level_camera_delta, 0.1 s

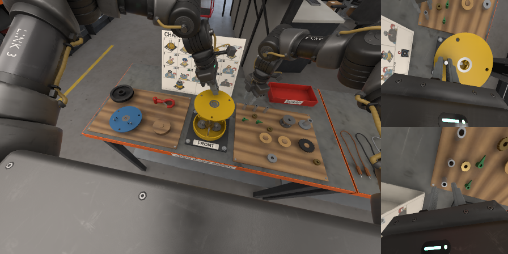R 295 515 474, 0 100 -1, 30 -1 -95, 33. L 102 392 410, 39 92 -8, -22 1 -98, 10. Base. Camera 589, 0 86 52, 100 0 0

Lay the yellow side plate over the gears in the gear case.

R499499500500500500500 L499540499499500500490 B500500500
